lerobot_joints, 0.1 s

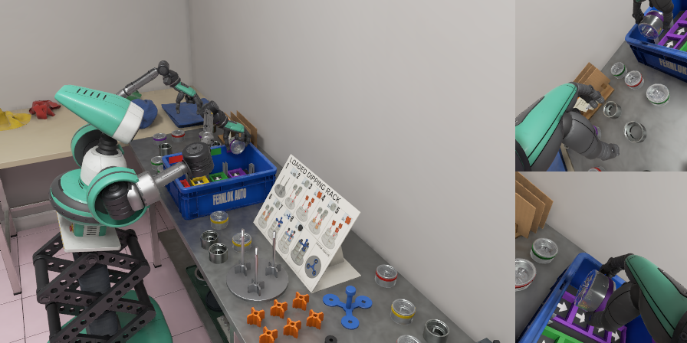R joints 119 -3 -87 64 61 -82 68, 639 121 164, 10 -2 -100, 100 -1 10, 60, tips 16 9 124, 24 84 125, 7 85 125, -10 43 56, -22 42 51. L joints 124 79 -76 96 97 -87 0, 519 399 237, -4 3 -100, -95 32 4, 73, tips 15 -3 125, 24 -91 125, 6 -91 126, -10 -40 66, -21 -39 60. Torso joints 143. Base. Camera -84 -1572 1059, 38 79 -49, 90 -43 1
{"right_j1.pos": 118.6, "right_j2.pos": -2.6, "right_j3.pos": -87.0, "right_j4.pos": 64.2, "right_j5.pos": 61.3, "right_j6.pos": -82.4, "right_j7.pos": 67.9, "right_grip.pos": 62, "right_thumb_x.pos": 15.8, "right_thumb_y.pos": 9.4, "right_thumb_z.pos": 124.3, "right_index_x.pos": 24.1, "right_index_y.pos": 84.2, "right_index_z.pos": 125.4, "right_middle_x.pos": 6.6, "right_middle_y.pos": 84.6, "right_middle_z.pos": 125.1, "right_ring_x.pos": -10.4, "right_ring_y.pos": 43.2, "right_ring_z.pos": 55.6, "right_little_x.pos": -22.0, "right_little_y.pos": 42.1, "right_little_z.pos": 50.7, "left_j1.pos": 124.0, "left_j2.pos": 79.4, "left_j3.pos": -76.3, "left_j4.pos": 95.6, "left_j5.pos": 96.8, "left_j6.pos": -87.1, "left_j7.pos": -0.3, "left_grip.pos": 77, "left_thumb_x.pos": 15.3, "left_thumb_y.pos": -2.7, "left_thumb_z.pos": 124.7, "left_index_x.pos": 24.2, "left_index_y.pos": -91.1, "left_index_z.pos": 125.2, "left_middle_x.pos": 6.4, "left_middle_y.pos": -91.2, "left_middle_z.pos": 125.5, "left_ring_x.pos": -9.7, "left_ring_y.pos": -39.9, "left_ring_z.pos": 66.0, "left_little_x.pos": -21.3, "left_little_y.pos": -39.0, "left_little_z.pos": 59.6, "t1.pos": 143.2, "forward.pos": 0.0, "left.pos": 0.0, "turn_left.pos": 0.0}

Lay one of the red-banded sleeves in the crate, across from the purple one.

{"right_j1.pos": 118.5, "right_j2.pos": -2.5, "right_j3.pos": -86.9, "right_j4.pos": 64.4, "right_j5.pos": 61.2, "right_j6.pos": -82.5, "right_j7.pos": 68.2, "right_grip.pos": 47, "right_thumb_x.pos": 17.5, "right_thumb_y.pos": 45.3, "right_thumb_z.pos": 116.4, "right_index_x.pos": 22.6, "right_index_y.pos": 66.4, "right_index_z.pos": 123.4, "right_middle_x.pos": 6.0, "right_middle_y.pos": 65.8, "right_middle_z.pos": 121.1, "right_ring_x.pos": -10.7, "right_ring_y.pos": 43.5, "right_ring_z.pos": 55.4, "right_little_x.pos": -21.6, "right_little_y.pos": 42.0, "right_little_z.pos": 50.7, "left_j1.pos": 119.4, "left_j2.pos": 84.5, "left_j3.pos": -77.0, "left_j4.pos": 92.3, "left_j5.pos": 97.8, "left_j6.pos": -82.4, "left_j7.pos": -9.3, "left_grip.pos": 77, "left_thumb_x.pos": 15.4, "left_thumb_y.pos": -2.5, "left_thumb_z.pos": 124.7, "left_index_x.pos": 24.2, "left_index_y.pos": -91.3, "left_index_z.pos": 125.2, "left_middle_x.pos": 6.3, "left_middle_y.pos": -91.3, "left_middle_z.pos": 125.5, "left_ring_x.pos": -9.8, "left_ring_y.pos": -39.9, "left_ring_z.pos": 65.5, "left_little_x.pos": -21.1, "left_little_y.pos": -39.1, "left_little_z.pos": 59.7, "t1.pos": 143.4, "forward.pos": 0.1, "left.pos": 0.0, "turn_left.pos": 0.0}
